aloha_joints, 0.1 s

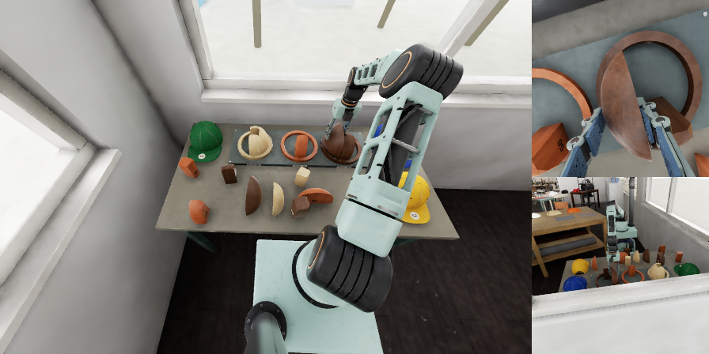R joints 25 58 17 67 -18 57 -6, 635 -175 106, 0 0 -100, 0 -100 0, 50. Torso joints 409. Base. Camera -11 137 731, 53 2 -85, 4 -100 0
[0.444, 1.009, 0.305, 1.177, -0.312, 0.997, -0.104, 0.36, 0.409, 0.000, 0.000, 0.000]

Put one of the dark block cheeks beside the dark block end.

[0.449, 1.013, 0.303, 1.176, -0.313, 0.993, -0.110, 0.26, 0.409, 0.000, 0.000, 0.000]
